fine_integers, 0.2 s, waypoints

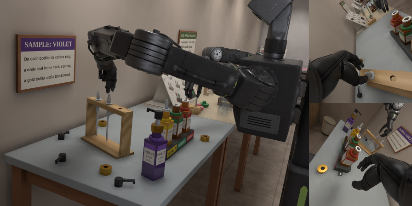R 363 -197 972, 0 0 -100, 41 91 0, 37, tips 13 15 104, 20 64 105, 5 64 105, -9 34 56, -18 33 50. L 554 168 1017, 0 0 -100, -36 93 0, 24, tips 12 -21 104, 20 -58 105, 5 -57 105, -8 -33 55, -18 -32 50. Base. Camera -52 1079 1249, 41 -88 -24, -89 -44 9
36337,-19740,97151,6562,30694,22,3670,1283,1472,10431,2017,6364,10535,547,6439,10487,-876,3355,5564,-1804,3295,5003,55415,16787,101659,-5683,30889,53,2377,1248,-2105,10410,1957,-5759,10499,549,-5726,10540,-805,-3348,5520,-1753,-3241,4981,0,0,0

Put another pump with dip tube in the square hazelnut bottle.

36356,-19738,97144,6563,30696,22,3678,1295,1514,10431,2015,6430,10464,544,6444,10484,-883,3352,5571,-1782,3304,5003,55450,16755,98904,-5744,30880,42,2264,1251,-2209,10411,1956,-5662,10498,550,-5572,10542,-809,-3341,5508,-1734,-3242,4995,1,2,-2
